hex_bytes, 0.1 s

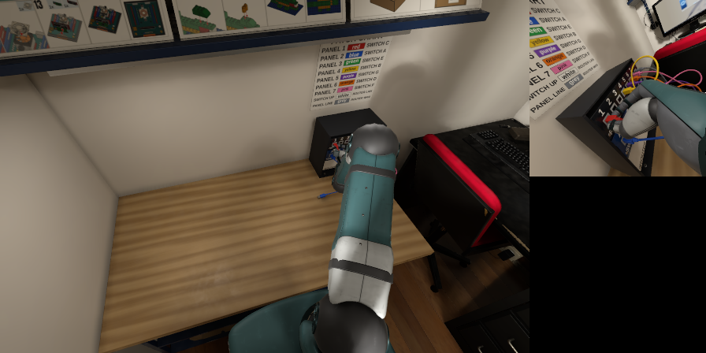R 302 705 787, -36 26 90, 93 0 37, 0, tips 14 36 124, 16 59 126, 7 45 63. Base. Head -15 49. Camera 1725, 0 75 66, 100 0 0

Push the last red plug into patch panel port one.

7FC80D7EF7F47FF805FFF800800800800800800800800800802800803800800
